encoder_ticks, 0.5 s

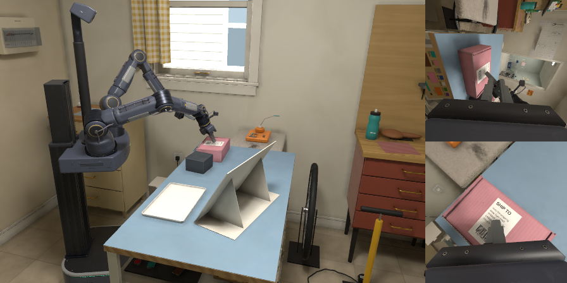R joints -9 74 31 60 -70 45 34, 670 81 91, 43 19 -88, 41 -91 0, 0. L joints 24 31 1 114 -76 -41 115, 560 230 196, 77 -52 -37, 34 -15 93, 13. Torso joints 563. Base. Camera 432 -1807 776, 11 93 -34, 99 -12 1
1948,2894,2406,2725,1250,2558,2440,0,2318,2400,2056,3343,1188,1585,3354,13,563,0,0,2048

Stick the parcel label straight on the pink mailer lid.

1955,2907,2412,2726,1233,2554,2448,0,2362,2344,2029,3311,1038,1544,3495,13,563,0,0,2048
